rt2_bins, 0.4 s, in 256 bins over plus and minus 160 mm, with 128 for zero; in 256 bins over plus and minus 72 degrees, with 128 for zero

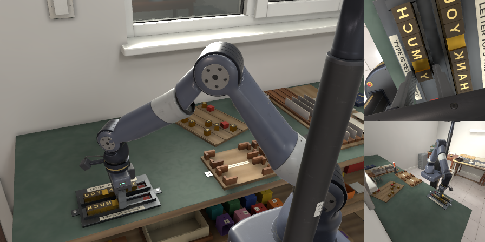R 358 419 32, 0 -1 -100, 100 2 0, 31. Base. Camera -387 527 728, 80 -32 -50, -36 -93 1

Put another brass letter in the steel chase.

0 135 121 154 128 128 129 183 128 128 128
